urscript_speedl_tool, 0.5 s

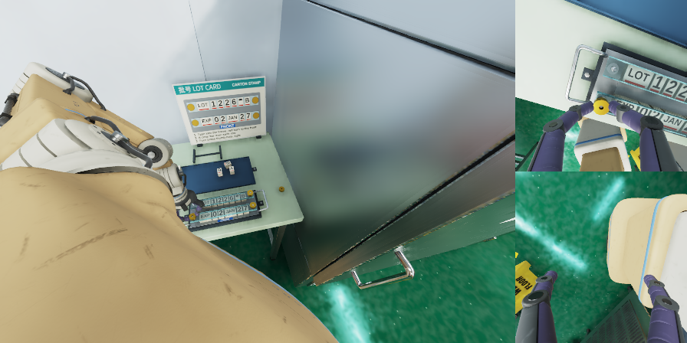R 213 922 -297, 0 100 0, -73 0 68, 126, tips 0 -74 146, 0 74 147. L -245 605 285, 0 100 0, 84 0 55, 20, tips 0 19 146, 0 -18 146. Base. Head 43 50. Camera 1519, 0 77 64, 100 0 0

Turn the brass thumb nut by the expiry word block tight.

speedl(in_tool([0.000, 0.000, 0.000, 0.00, 0.00, 0.00]), a=5) # right
rq_move(0) # right
set_thumb([0.000, 0.000, 0.000]) # right
set_index([0.000, 0.000, 0.000]) # right
speedl(in_tool([0.000, 0.002, 0.000, 0.00, 0.00, 2.22]), a=5) # left
rq_move(245) # left
set_thumb([0.000, 0.005, 0.002]) # left
set_index([0.000, -0.008, 0.003]) # left
set_base([0.000, 0.000, 0.000])
set_head([0.00, 0.00])
